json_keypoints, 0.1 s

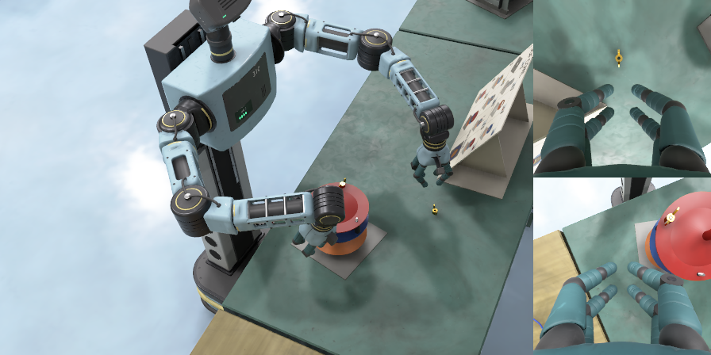R 474 -260 1010, -33 8 -94, 25 97 0, 13, tips 18 -14 131, 19 15 131, -19 15 131, -19 -15 131. L 597 156 899, 0 0 -100, -79 -61 0, 22, tips 19 20 131, 19 -19 131, -19 -19 131, -19 19 131. Base. Camera 1045 -987 2292, -46 49 -74, 81 57 -13
{"right": {"points": [513.9, -270.1, 1123.1, 469.7, -275.9, 1010.5, 478.0, -244.1, 1010.4], "thumb": [18.2, -14.3, 130.8], "index": [18.6, 14.7, 130.7], "middle": [-18.6, 14.8, 131.3], "ring": [-18.6, -14.8, 131.2]}, "left": {"points": [596.8, 155.9, 1018.6, 579.9, 142.8, 898.7, 613.5, 168.5, 898.6], "thumb": [18.8, 19.7, 131.1], "index": [18.6, -18.8, 131.2], "middle": [-18.6, -19.2, 131.0], "ring": [-18.6, 19.2, 131.2]}, "base": [0.0, 0.0, 0.000]}

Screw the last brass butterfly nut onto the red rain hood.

{"right": {"points": [515.1, -273.0, 1122.2, 470.9, -278.5, 1009.6, 479.2, -246.5, 1009.6], "thumb": [18.2, -14.2, 130.8], "index": [18.6, 15.1, 130.8], "middle": [-18.6, 14.7, 131.3], "ring": [-18.6, -15.5, 131.3]}, "left": {"points": [598.3, 153.4, 1018.5, 581.1, 140.6, 898.6, 614.9, 166.4, 898.5], "thumb": [18.9, 20.0, 131.3], "index": [18.6, -18.7, 131.3], "middle": [-18.6, -19.1, 131.1], "ring": [-18.6, 19.6, 131.4]}, "base": [28.4, -26.9, 0.000]}
